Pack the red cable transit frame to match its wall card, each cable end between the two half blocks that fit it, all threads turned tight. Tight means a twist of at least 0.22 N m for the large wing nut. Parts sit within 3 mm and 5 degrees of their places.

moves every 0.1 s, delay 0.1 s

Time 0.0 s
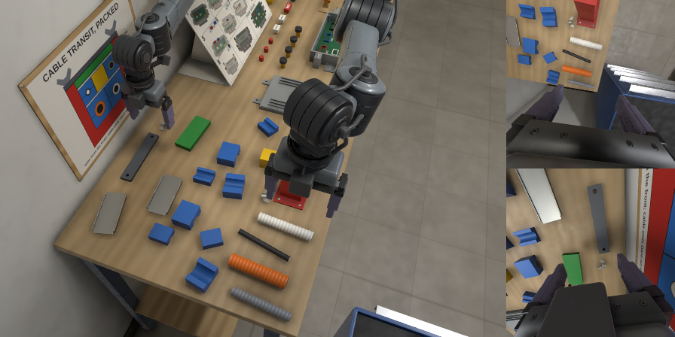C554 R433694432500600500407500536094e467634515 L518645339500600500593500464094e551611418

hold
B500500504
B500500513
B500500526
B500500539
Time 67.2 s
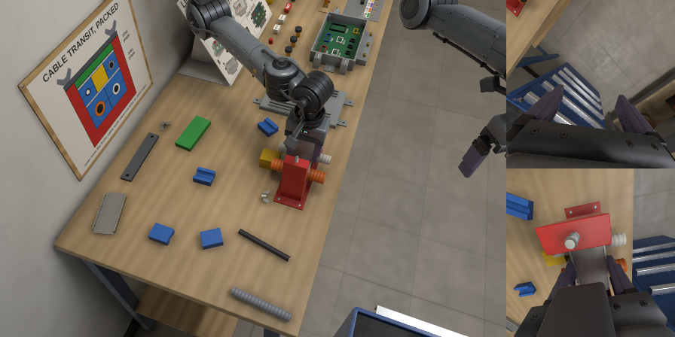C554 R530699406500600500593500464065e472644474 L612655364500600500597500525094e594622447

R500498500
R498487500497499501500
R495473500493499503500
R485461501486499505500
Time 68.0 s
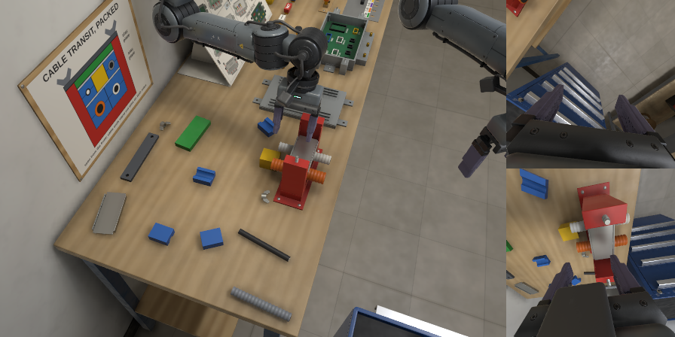C554 R520678407492597476594500466070e451642469 L612655363500600500597500525094e594621447

R452480501511498497500e521502555
R449501493513498496500e533501548
R450520487511499497500e535501532
R453533486509500498500e529500518
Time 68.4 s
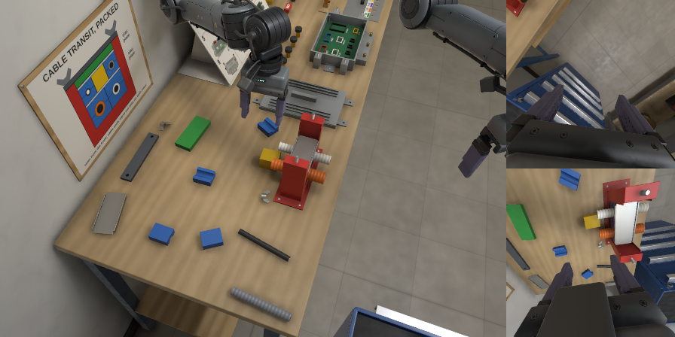C554 R501669408497599487595499468070e457642488 L612655364500600500597500525094e594621447

R456539487506501499500e521500508
R458544489504501500500e514500504
R461546492503501500500e511500501
R463546496502500500500e509500500
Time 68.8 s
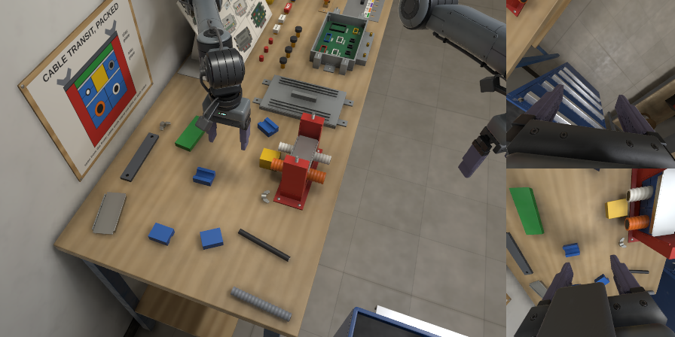C554 R482685403499600498595500468070e468642493 L612655364500600500597500525094e594622447

R466543498
R473535500500499500500
R482524500
R491512500500500500500
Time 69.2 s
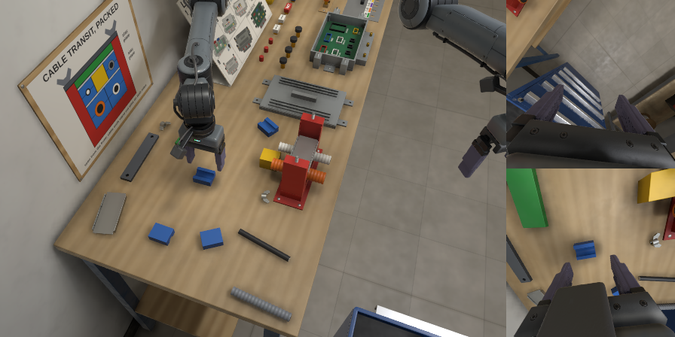C554 R467703402500600500595500468070e471642492 L612655364500600500597500525094e594622447

R497504500
hold
hold
R499509501
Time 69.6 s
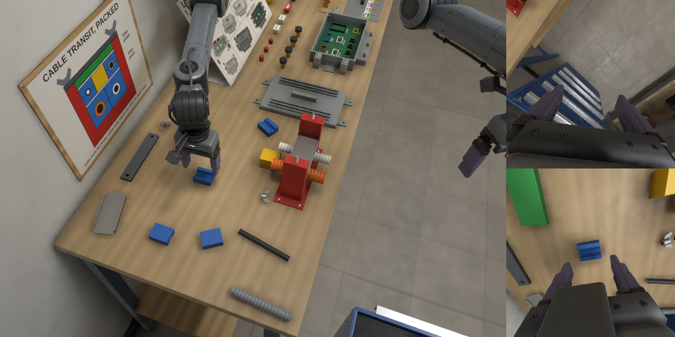C554 R465706402500600500595500468070e471642492 L612655364500600500597500525094e594621447

R499519501
R500524501
R500523500e491501494
R500520500
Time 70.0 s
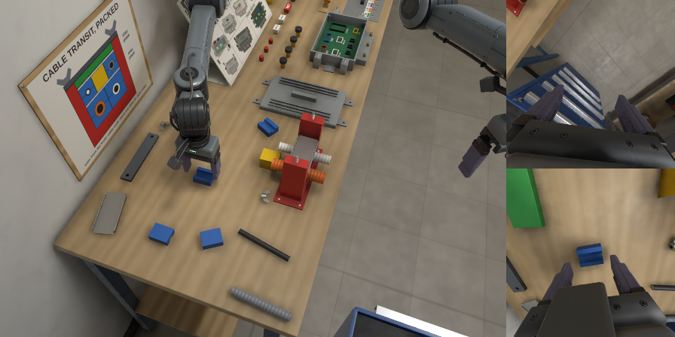C554 R465713402500600500595500468070e470642491 L612655364500600500597500525094e594621447

R499516500
R501509500
R500503500
hold
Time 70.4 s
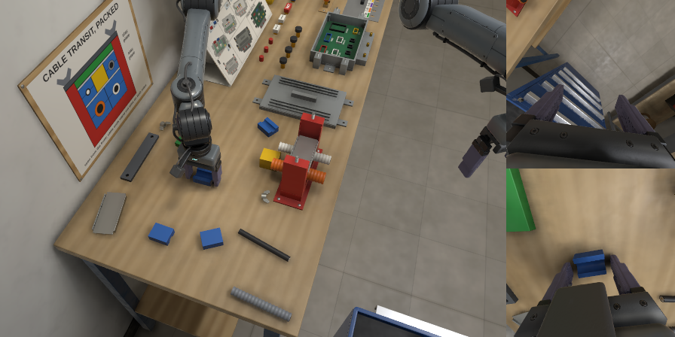C554 R465720402500600500595500468070e467643489 L612655364500600500597500525094e594621447

R500500501501500500500
hold
hold
R500500500500500500460
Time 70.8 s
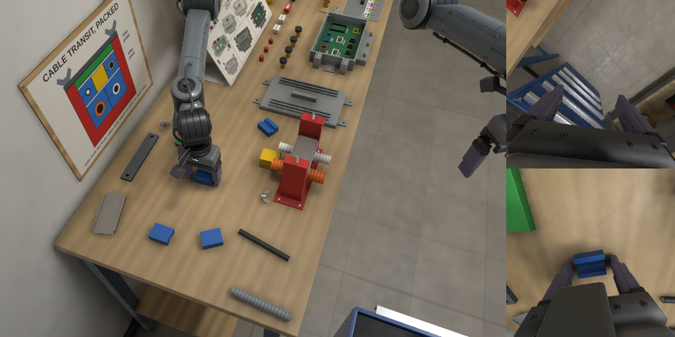C554 R465720402500600500595500468070e467643489 L612655364500600500597500525094e594621447

R500500500500500500460
R500500499500500500460
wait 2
R500500500500500500460
R500500500500500500490
